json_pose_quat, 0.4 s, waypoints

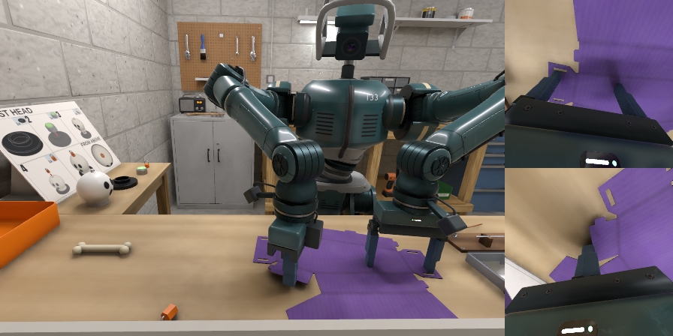R 566 -139 24, 1 1 -100, -97 26 -1, 0. L 472 70 14, 1 0 -100, 5 -100 0, 100. Base. Camera 938 -144 341, -94 -16 -31, -18 98 2
{"right": {"position": [0.566, -0.139, 0.024], "rotation": [0.007, -0.609, 0.793, -0.001], "gripper": 0.000}, "left": {"position": [0.472, 0.070, 0.014], "rotation": [0.000, -1.000, -0.026, -0.003], "gripper": 0.100}, "base": [0.000, 0.000, 0.000]}

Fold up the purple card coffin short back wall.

{"right": {"position": [0.542, -0.131, 0.047], "rotation": [0.003, -0.610, 0.793, 0.005], "gripper": 0.001}, "left": {"position": [0.473, 0.070, -0.001], "rotation": [0.002, -1.000, -0.031, -0.001]}}
